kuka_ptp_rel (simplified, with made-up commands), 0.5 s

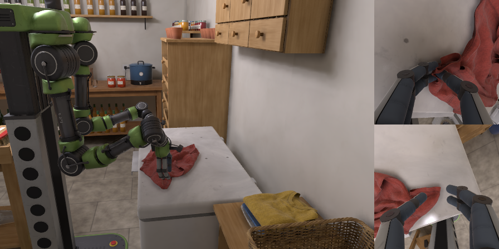R joints 17 -2 124 46 -104 110, 460 -248 937, 15 3 -99, -36 -93 -8, 36, tips 0 -27 145, 12 26 147, -12 26 147. L joints 19 -13 116 63 -84 102, 451 190 876, 29 -32 -90, 43 -80 42, 0, tips 0 6 145, 12 -6 147, -12 -4 146. Torso joints 640. Base. Camera 391 -1235 1484, 14 94 -32, 99 -15 1

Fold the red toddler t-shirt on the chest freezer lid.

R: PTP_REL {A1 -15.33, A2 0.34, A3 0.92, A4 -6.55, A5 4.51, A6 -6.09}
R: GRIP(35.9)
L: GRIP(0.3)
